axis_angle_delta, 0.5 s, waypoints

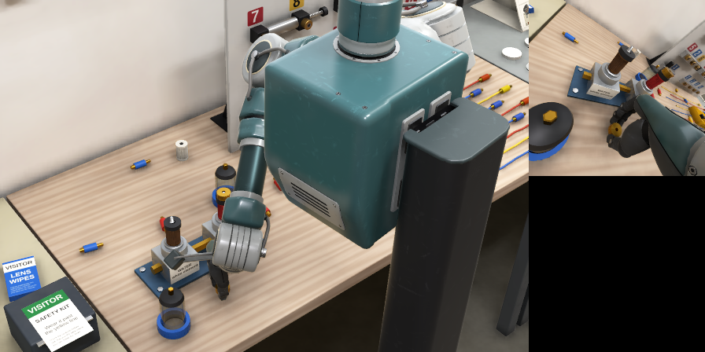R 312 22 26, -1 0 -100, 84 -55 0, 19, tips 16 30 124, 23 62 125, 7 64 125, -10 43 55, -22 42 51. Base. Camera -480 708 1136, 55 -55 -63, -71 -71 1

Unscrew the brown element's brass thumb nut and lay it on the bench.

position: -0.1 -0.1 -1.3; gripper: 0.4; thumb: 0.0 0.8 -0.2; index: -0.1 -0.3 -0.1; middle: 0.0 -0.5 -0.2; ring: 0.0 0.0 0.0; little: 0.0 0.0 0.0
base: 0.0 0.0 0.0
